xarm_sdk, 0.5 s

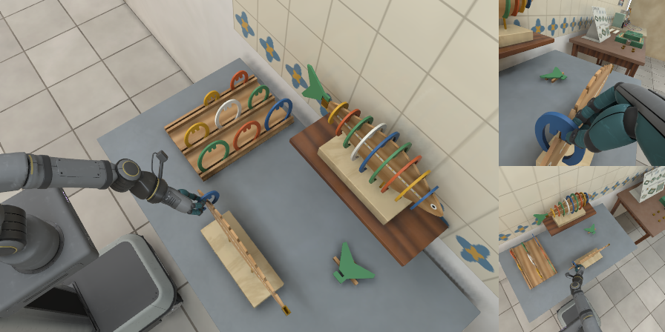R 486 -184 219, 55 2 -83, 7 -100 3, 2, tips 13 33 105, 17 48 105, 3 47 105. Base. Camera 396 -542 1145, 25 35 -90, 80 -59 -1
arm.set_servo_cartesian([486.4, -183.6, 219.0, 178.1, -33.7, 5.2])
arm.set_gripper_position(22)
arm.move_thumb(12.5, 32.8, 105.0)
arm.move_index(17.3, 47.9, 104.9)
arm.move_middle(2.9, 47.0, 104.9)
base.move(0.0, 0.0, 0.0)

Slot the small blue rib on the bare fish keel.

arm.set_servo_cartesian([486.5, -183.5, 201.6, 178.1, -33.7, 5.2])
arm.set_gripper_position(0)
arm.move_thumb(12.9, 40.3, 102.4)
arm.move_index(17.2, 44.1, 103.5)
arm.move_middle(3.5, 45.0, 104.1)
